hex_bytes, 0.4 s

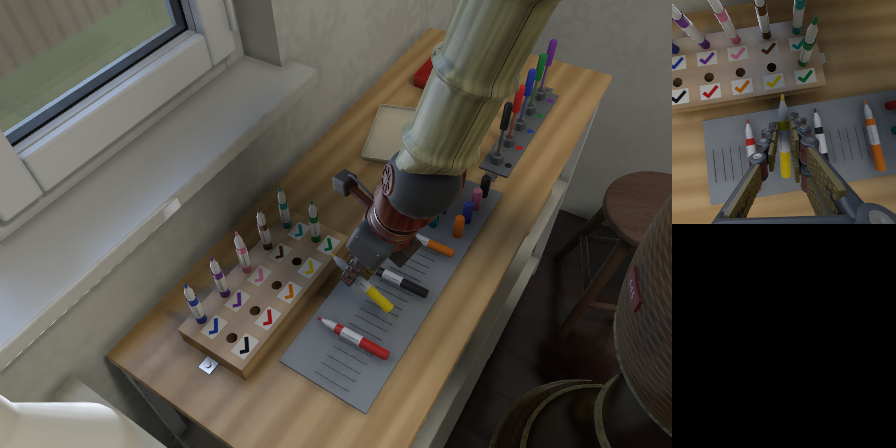R -10 670 483, -28 93 25, 65 -1 76, 14. Camera 755, -4 76 65, 100 6 0

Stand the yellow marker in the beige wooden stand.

9AA7F97537A9BA0879FF3
